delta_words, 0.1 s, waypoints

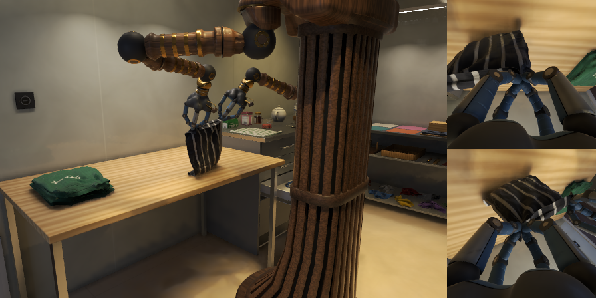R -2 217 1732, -58 81 -8, -82 -58 1, 1, tips 0 -11 175, 10 2 174, -1 10 174, -10 -3 173. L -153 242 1582, -27 92 27, -2 27 -96, 5, tips 0 14 174, 9 -1 171, -1 -11 172, -5 2 168. Base. Camera 1319, 0 22 98, 100 0 0

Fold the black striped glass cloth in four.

R left 1 down 1 away 2 tipaway 0 close 1t500522483i469498474m501467473r531503474 L left 1 down 1 away 2 tipaway 0 close 5t500479485i472501478m501528478r521498483 B491504500
